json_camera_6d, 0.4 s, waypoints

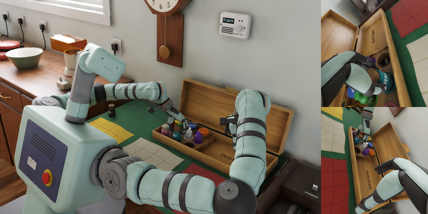R 229 106 977, 0 89 45, -5 -45 89, 81, tips 13 -10 103, 18 89 104, 3 90 105. L 71 108 1288, 0 90 44, -96 -12 24, 29, tips 13 -17 104, 18 -58 105, 3 -59 105. Base. Camera 733, 0 -89 -45
{"right": {"position": [0.229, 0.106, 0.977], "rotation": [-0.999, 0.019, -0.046, -0.050, -0.449, 0.892], "gripper": 0.081, "thumb": [0.013, -0.010, 0.103], "index": [0.018, 0.089, 0.104], "middle": [0.003, 0.090, 0.105]}, "left": {"position": [0.071, 0.108, 1.288], "rotation": [-0.273, 0.425, -0.863, -0.962, -0.125, 0.242], "gripper": 0.029, "thumb": [0.013, -0.017, 0.104], "index": [0.018, -0.058, 0.105], "middle": [0.003, -0.059, 0.105]}, "base": [0.000, 0.000, 0.000]}

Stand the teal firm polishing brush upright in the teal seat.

{"right": {"position": [0.230, 0.106, 0.977], "rotation": [-0.999, 0.023, -0.045, -0.050, -0.448, 0.893], "gripper": 0.081, "thumb": [0.013, -0.010, 0.103], "index": [0.018, 0.089, 0.104], "middle": [0.003, 0.090, 0.105]}, "left": {"position": [0.071, 0.118, 1.292], "rotation": [-0.264, 0.427, -0.865, -0.964, -0.118, 0.236], "gripper": 0.014, "thumb": [0.012, -0.031, 0.101], "index": [0.017, -0.051, 0.103], "middle": [0.004, -0.054, 0.104]}, "base": [0.000, 0.000, 0.000]}
